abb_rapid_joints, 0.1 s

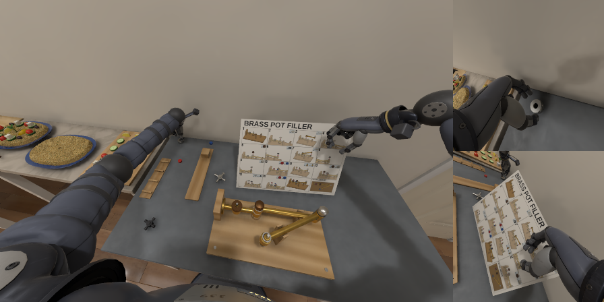R joints 62 64 -47 101 90 -73 -15, 540 -300 242, 0 0 -100, 70 71 0, 22, tips 15 29 124, 23 66 126, 7 65 125, -10 40 66, -22 39 60. L joints 58 29 -51 54 22 -73 67, 711 375 43, 0 0 -100, -68 -73 0, 45, tips 15 -17 124, 24 -76 125, 6 -76 125, -10 -40 66, -21 -39 60. Torso joints 759. Base. Camera 128 13 609, 67 11 -73, 16 -99 0
T_ROB_R: MoveAbsJ [61.9,64.4,-46.6,100.8,90.5,-73.5,-14.6], vmax, fine, tool0;
T_ROB_R: g_MoveTo 21.9;
T_ROB_R: Set_thumb [15.0,28.5,124.2];
T_ROB_R: Set_index [23.4,65.5,125.6];
T_ROB_R: Set_middle [6.6,65.3,125.2];
T_ROB_R: Set_ring [-9.7,40.0,65.8];
T_ROB_R: Set_little [-21.7,39.1,59.6];
T_ROB_L: MoveAbsJ [57.8,29.4,-51.3,54.0,21.7,-73.4,67.4], vmax, fine, tool0;
T_ROB_L: g_MoveTo 44.6;
T_ROB_L: Set_thumb [15.0,-16.8,124.2];
T_ROB_L: Set_index [23.7,-76.3,125.4];
T_ROB_L: Set_middle [6.5,-76.5,125.2];
T_ROB_L: Set_ring [-9.6,-40.2,66.0];
T_ROB_L: Set_little [-21.3,-38.8,59.8];
Set_torso [758.6];
Set_base [0.0,0.0,0.0];

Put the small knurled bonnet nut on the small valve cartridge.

T_ROB_R: MoveAbsJ [61.8,64.5,-46.6,100.9,90.5,-73.4,-14.6], vmax, fine, tool0;
T_ROB_R: Set_thumb [14.9,28.1,124.2];
T_ROB_R: Set_index [23.4,65.8,125.6];
T_ROB_R: Set_middle [6.8,65.7,125.5];
T_ROB_R: Set_ring [-9.7,39.9,65.8];
T_ROB_R: Set_little [-21.5,39.2,59.6];
T_ROB_L: MoveAbsJ [56.6,28.4,-51.7,51.6,20.8,-70.6,68.2], vmax, fine, tool0;
T_ROB_L: g_MoveTo 44.7;
T_ROB_L: Set_thumb [14.8,-16.6,124.2];
T_ROB_L: Set_index [23.6,-77.2,125.4];
T_ROB_L: Set_ring [-9.7,-40.9,65.9];
T_ROB_L: Set_little [-21.5,-38.8,59.5];
Set_base [0.2,0.0,0.0];
